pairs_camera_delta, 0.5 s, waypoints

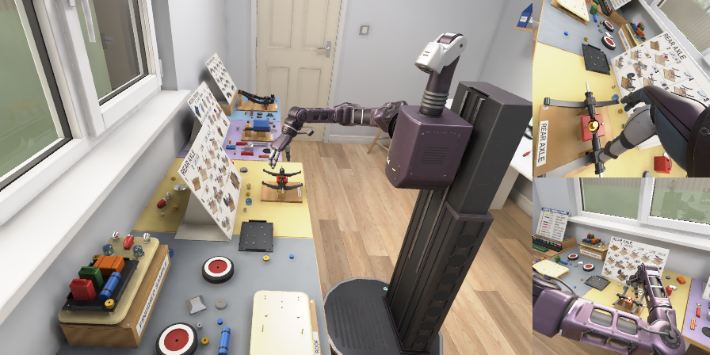R 58 -61 1292, -4 86 51, -72 32 -61, 80, tips 13 -9 104, 19 88 105, 4 79 106, -8 34 55, -18 33 50. Base. Camera 734, 3 -86 -50

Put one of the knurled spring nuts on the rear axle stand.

position x=-15 y=+1 z=-11 rotation rx=-6.0 ry=+0.9 rz=-1.0 grip=-16 thumb thumb_x=+0 thumb_y=+9 thumb_z=+0 index index_x=+0 index_y=-11 index_z=+1 middle middle_x=+1 middle_y=-4 middle_z=-1 ring ring_x=+0 ring_y=+0 ring_z=+0 little little_x=+1 little_y=+0 little_z=-1 | base forward=+0 left=+0 turn_left=+0.0
